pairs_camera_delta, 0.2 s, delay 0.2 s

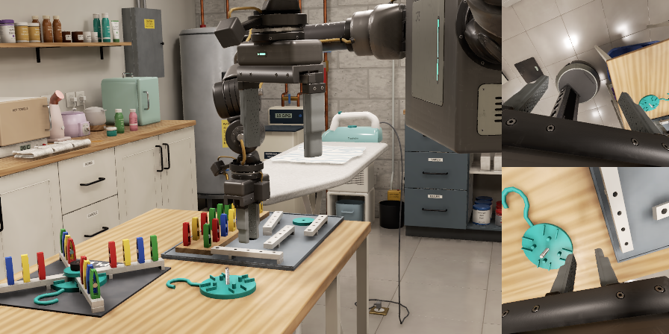R -4 140 1388, 3 99 17, 50 -16 85, 30. L 36 -31 819, 3 98 18, -58 -12 80, 110. Base. Camera 469, -3 -98 -17

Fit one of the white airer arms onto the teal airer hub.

R: position x=+50 y=-18 z=+86 rotation rx=-0.7 ry=-30.9 rz=-5.2 grip=+2 | L: position x=+0 y=+0 z=-1 | base forward=+0 left=+0 turn_left=+0.0
